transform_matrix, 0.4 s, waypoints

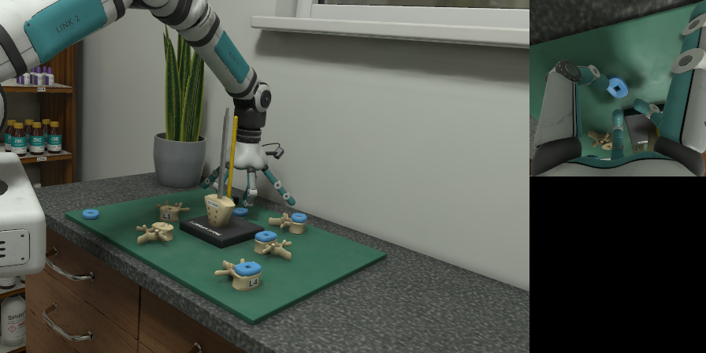R 649 287 42, 0 0 -100, -74 -67 0, 50, tips 0 -33 134, 113 -37 129, 19 27 134, -19 27 133, -113 -36 129. Base. Camera 87 -687 391, 52 82 -24, 85 -51 10
matrix: 0.670 -0.742 -0.003 0.649 -0.743 -0.670 -0.002 0.287 -0.001 0.004 -1.000 0.042; gripper: 0.050; thumb: 0.000 -0.033 0.134; index: 0.113 -0.037 0.129; middle: 0.019 0.027 0.134; ring: -0.019 0.027 0.133; little: -0.113 -0.036 0.129
base: 0.000 0.000 0.000

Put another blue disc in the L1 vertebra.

matrix: 0.658 -0.753 -0.001 0.647 -0.753 -0.658 0.000 0.289 -0.001 0.001 -1.000 0.036; index: 0.113 -0.036 0.129; middle: 0.020 0.027 0.134; ring: -0.020 0.027 0.133; little: -0.113 -0.036 0.130
